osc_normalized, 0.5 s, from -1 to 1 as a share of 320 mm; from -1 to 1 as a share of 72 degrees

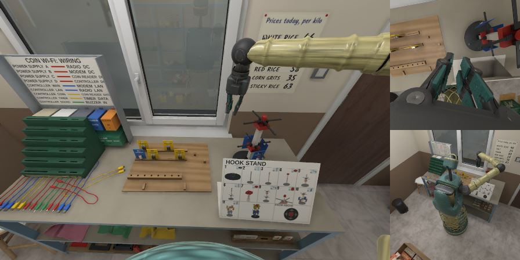R 705 -164 436, 7 -1 -100, -44 -90 -2, 18. Base. Camera 136 0 772, 78 1 -63, 1 -100 0

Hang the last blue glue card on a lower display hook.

[0.037, 0.454, 0.001, 0.076, 0.105, -0.176, 0.68, 0.000, 0.000, 0.000]
